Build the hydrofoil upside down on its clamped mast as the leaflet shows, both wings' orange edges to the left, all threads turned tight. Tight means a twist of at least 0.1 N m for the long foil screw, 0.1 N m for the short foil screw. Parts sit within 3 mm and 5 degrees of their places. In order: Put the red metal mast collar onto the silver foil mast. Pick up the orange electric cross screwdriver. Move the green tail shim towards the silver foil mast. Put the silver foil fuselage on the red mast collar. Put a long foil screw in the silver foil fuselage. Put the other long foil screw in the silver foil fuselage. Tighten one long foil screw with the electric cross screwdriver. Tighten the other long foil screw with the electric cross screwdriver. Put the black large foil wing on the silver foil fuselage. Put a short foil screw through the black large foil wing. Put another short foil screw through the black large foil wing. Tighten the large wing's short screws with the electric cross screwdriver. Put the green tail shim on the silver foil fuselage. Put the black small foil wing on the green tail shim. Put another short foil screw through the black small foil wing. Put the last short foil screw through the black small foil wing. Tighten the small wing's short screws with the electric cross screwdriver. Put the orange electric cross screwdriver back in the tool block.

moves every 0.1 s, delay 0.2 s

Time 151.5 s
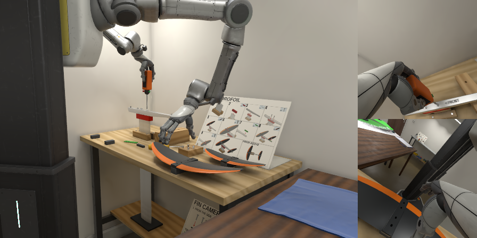C510 R501572520497600498425497433104t506471624i525630623m506631623r489631619e547450509 L454515644499600498445498417036t514476634i526425635m507423636r489432631e366422594

L477496524500506500500t503464487
L481503519500505499500t503464487
L488505511t503464487
L494505502t503464487
L498503498t503464487
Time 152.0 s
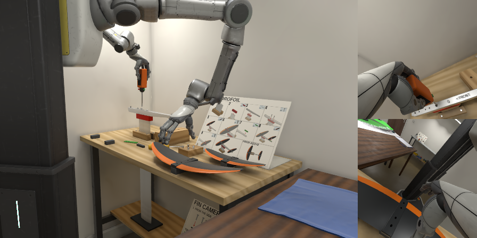C510 R501572520497600498425497433104t506471624i525630623m506631623r489631619e547450509 L445514654499600497438497421036t514476634i526424635m507423636r489432631e360422596

L499504497t503464487
L498505498t503464487
L497507499t503464487m499515495
L498509499t503464487
Lt503464487
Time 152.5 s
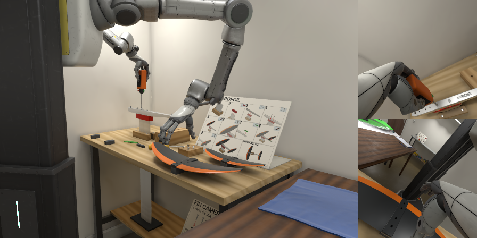C510 R501572519497600498425497433104t506471624i525630623m506631623r489631619e547450509 L445515654499600498438498421036t514476634i526424635m507423636r489432631e360423596

L498510498t503464487
Lt503464488r500502500
L497511498t503464488
L497512498t504464487m499514496
L497512498t504464487r500499500
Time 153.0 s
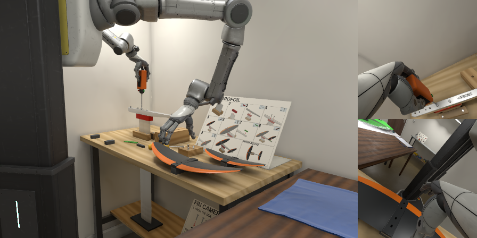C510 R501572519497600498425497433104t506471624i525630623m506631623r489631619e547450509 L446515654499600498438498421035t514476634i526425635m507424635r489433631e360424596

L498513498t504464488
L498513498t504464488
Lt504464488r500502499
L497513497t504464488
L497513498t504464488
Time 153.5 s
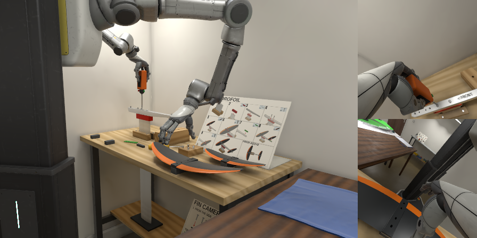C510 R501572519497600498425497433104t506471624i525630623m506631623r489631619e547450509 L446516654499600498439498421035t514476634i526425635m507424635r488432631e360424596

Lt504464488r500503499
Lt504464488
Lt504464488
Lt504464488r500501500
Lt504464488
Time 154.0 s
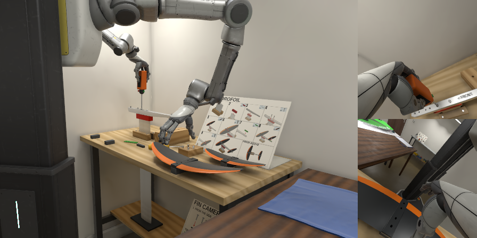C510 R501572519497600498425497433104t506471624i525630623m506631623r489631619e547450509 L445516654499600498439498421035t514476633i526425635m507424635r488434630e360425596

Lt504464488
Lt504464488r501499500
Lt504464488
Lt504464488
Lt504464488r500502500
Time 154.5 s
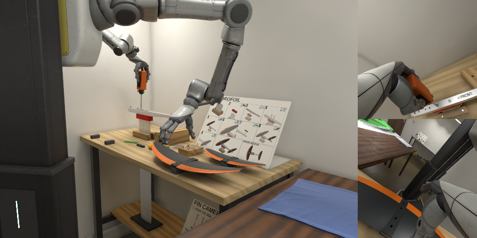C510 R501572519497600498425497433104t506471624i525630623m506631623r489631619e547450509 L445516654499600498439498421035t514476634i526425635m507424635r489433630e360425596

Lt504464488
Lt504464488r500501500
Lt504464488r500498500
Lt504464488
Lt504464488r500499500
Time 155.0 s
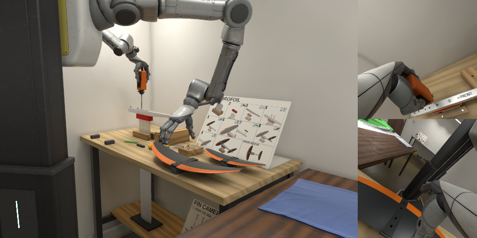C510 R501572519497600498425497433104t506471624i525630623m506631623r489631619e547450509 L445517654499600498439498421035t514476634i526424635m507423635r489433631e360425596

Lt504464488r500502499
Lt504464488r500503499
Lt504464488
Lt504464488r500501500
Lt504464488
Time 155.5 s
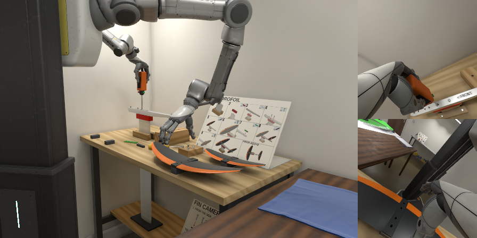C510 R501572519497600498425497433104t506471624i525630623m506631623r489631619e547450509 L445517654499600497439497421036t514476634i526424635m507423635r488434630e360425597

Lt504464488
Lt504464488r501500500
Lt504464488
Lt504464488
Lt504464488r500501500
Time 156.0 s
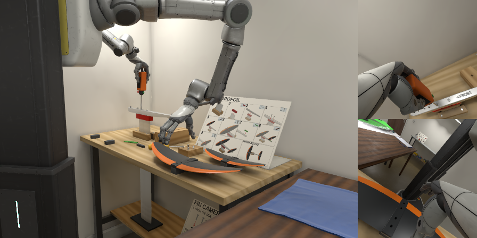C510 R501572519497600498425497433104t506471624i525630623m506631623r489631619e547450509 L445517654499600497439497421036t514476634i526424635m507423636r489433630e360425596

Lt504464488
Lt504464488
Lt504464488
Lt504464488r500499500
L498505498t504464488
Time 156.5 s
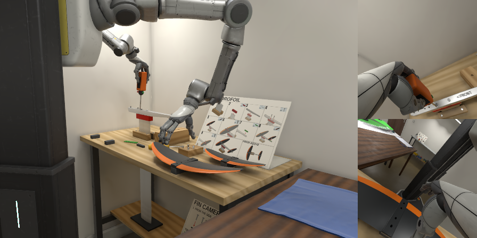C510 R501572519497600498425497433104t506471624i525630623m506631623r489631619e547450509 L445518654499600497439497421036t514476634i526424635m507423635r489434630e360425596

L498502498500500500500t504464488e504501499
L498499498t504464488r500502500e504499499
L498496498t504464488e503498499
L498493498t504464488r500501500
L497490498t504464488r500497501
